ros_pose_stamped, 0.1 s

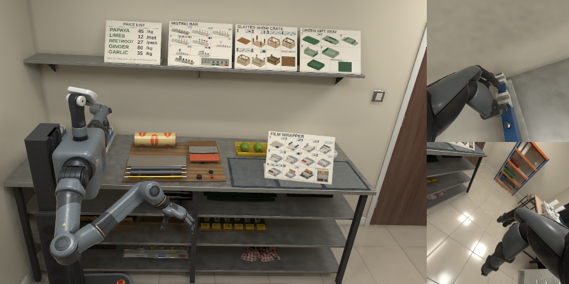R 489 -304 187, 0 -1 -100, 100 -1 0, 96, tips 17 -13 122, 29 106 123, 6 107 125, -18 107 121. L -32 903 99, 23 -1 -97, 18 -98 6, 21, tips 17 -21 124, 26 -74 125, 6 -44 75, -13 -40 66. Base. Camera 493 -1433 1131, 10 90 -43, 99 -8 6
right_pose: {position: {x: 0.4890, y: -0.3036, z: 0.1869}, orientation: {x: 0.710, y: 0.704, z: -0.002, w: 0.001}}
right_gripper: {position: 0.0960}
right_thumb: {thumb_x: 0.0168, thumb_y: -0.0127, thumb_z: 0.1219}
right_index: {index_x: 0.0291, index_y: 0.1060, index_z: 0.1235}
right_middle: {middle_x: 0.0056, middle_y: 0.1070, middle_z: 0.1246}
right_ring: {ring_x: -0.0180, ring_y: 0.1068, ring_z: 0.1211}
left_pose: {position: {x: -0.0323, y: 0.9035, z: 0.0985}, orientation: {x: 0.989, y: 0.091, z: 0.113, w: 0.018}}
left_gripper: {position: 0.0215}
left_thumb: {thumb_x: 0.0170, thumb_y: -0.0210, thumb_z: 0.1236}
left_index: {index_x: 0.0260, index_y: -0.0742, index_z: 0.1255}
left_middle: {middle_x: 0.0056, middle_y: -0.0437, middle_z: 0.0748}
left_ring: {ring_x: -0.0131, ring_y: -0.0402, ring_z: 0.0664}
base: {forward: 0.0000, left: 0.0000, turn_left: 0.000}

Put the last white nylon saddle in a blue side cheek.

right_pose: {position: {x: 0.4891, y: -0.3042, z: 0.1867}, orientation: {x: 0.710, y: 0.704, z: -0.002, w: 0.001}}
left_pose: {position: {x: -0.0314, y: 0.9030, z: 0.1231}, orientation: {x: 0.989, y: 0.091, z: 0.113, w: 0.018}}
left_gripper: {position: 0.0206}
left_thumb: {thumb_x: 0.0172, thumb_y: -0.0205, thumb_z: 0.1236}
left_index: {index_x: 0.0260, index_y: -0.0715, index_z: 0.1248}
left_middle: {middle_x: 0.0056, middle_y: -0.0436, middle_z: 0.0747}
left_ring: {ring_x: -0.0132, ring_y: -0.0402, ring_z: 0.0662}
